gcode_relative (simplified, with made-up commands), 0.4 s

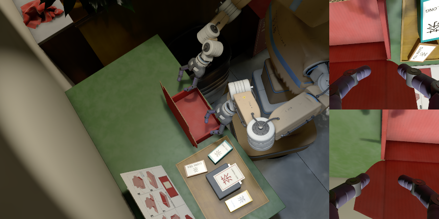R 515 9 1021, 65 22 -73, -33 94 -2, 39, tips 0 -28 146, 0 28 147. L 442 233 1015, 56 10 -83, -22 97 -4, 37, tips 0 27 146, 0 -26 146. Base. Camera 511 689 2549, 7 -35 -93, -97 19 -14

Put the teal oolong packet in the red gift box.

T1 G91 G1 X-0.1 Y0.7 Z0.0 A0.0 B0.0 C0.0 S39.2
T2 G91 G1 X-16.5 Y78.6 Z-28.7 A-9.2 B7.2 C12.0 S64.7
T2 M100 (thumb) 0.0 14.0 0.0
T2 M100 (index) 0.0 -13.9 -0.1
